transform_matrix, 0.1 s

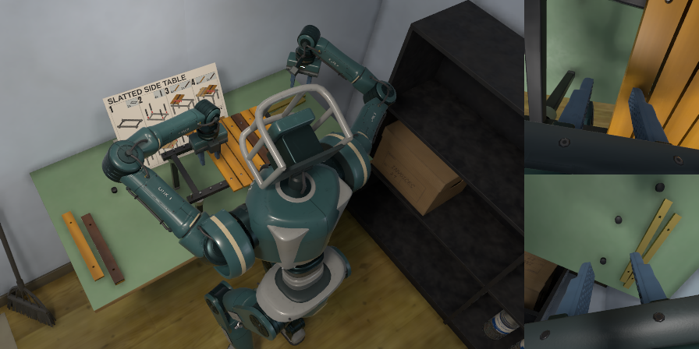R 422 -407 272, 1 0 -100, 82 58 0, 42. L 374 21 230, -2 -1 -100, -15 -99 1, 42. Base. Camera -384 540 1416, 41 -42 -81, -64 -77 7
right matrix: -0.576 0.818 0.006 0.422 0.818 0.576 -0.005 -0.407 -0.008 0.002 -1.000 0.272; gripper: 0.042
left matrix: 0.989 -0.150 -0.017 0.374 -0.150 -0.989 -0.011 0.021 -0.015 0.014 -1.000 0.230; gripper: 0.042
base: 0.000 0.000 0.000

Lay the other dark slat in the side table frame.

right matrix: -0.576 0.818 0.007 0.422 0.817 0.576 -0.005 -0.407 -0.008 0.003 -1.000 0.273
left matrix: 0.989 -0.149 -0.015 0.377 -0.149 -0.989 0.002 0.031 -0.015 0.001 -1.000 0.250
